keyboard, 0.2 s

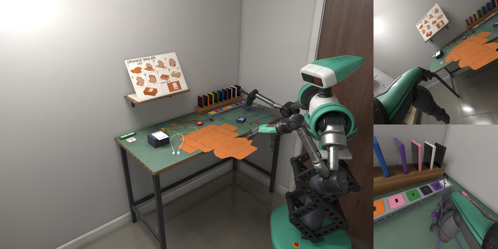R 465 880 2221, -39 91 12, 30 0 95, 2, tips 18 36 106, 18 60 107, 6 45 63, -10 42 56, -22 42 51. L 340 639 1143, -20 96 18, 72 27 -64, 96, tips 15 12 123, 21 -106 124, 4 -106 125, -13 -107 122, -28 -104 102. Base. Camera 1763, -2 42 91, 100 4 0

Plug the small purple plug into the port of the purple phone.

R> d6 r47 s7 x1
